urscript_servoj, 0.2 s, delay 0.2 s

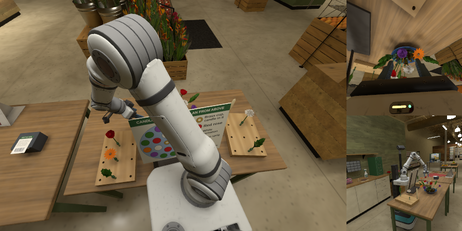R joints -43 30 113 -39 54 131, 468 220 245, 24 -48 -84, 87 49 -3, 61. Torso joints 608. Base. Head -14 54. Camera -5 133 830, 57 -14 -81, -24 -97 0
servoj([-0.7447, 0.5178, 1.9804, -0.6864, 0.9502, 2.2932])
rq_move(114)
set_torso([0.608])
set_base([0.000, 0.000, 0.0000])
set_head([-0.2385, 0.9397])

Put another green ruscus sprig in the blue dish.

servoj([-0.9574, 0.4992, 1.9859, -0.5713, 0.9679, 2.3418])
rq_move(126)
